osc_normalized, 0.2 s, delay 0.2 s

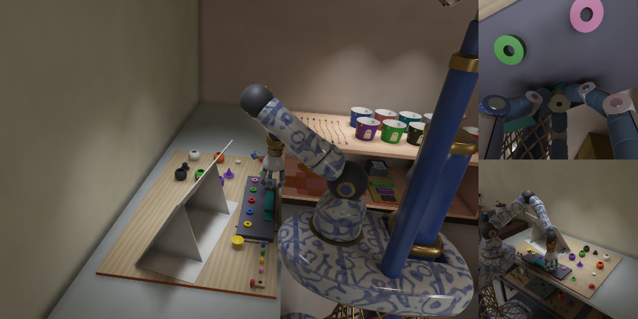R 260 -343 53, 0 2 -100, -80 -60 -1, 19, tips 0 -17 145, 18 6 146, -13 9 145. Base. Camera 289 825 787, 8 -88 -47, -99 -12 6

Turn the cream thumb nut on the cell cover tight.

[0.001, 0.002, 0.007, 0.000, 0.000, 0.000, 0.72, -0.003, -0.048, 0.019, 0.089, 0.010, 0.035, -0.043, 0.053, 0.028, 0.000, 0.000, 0.000]
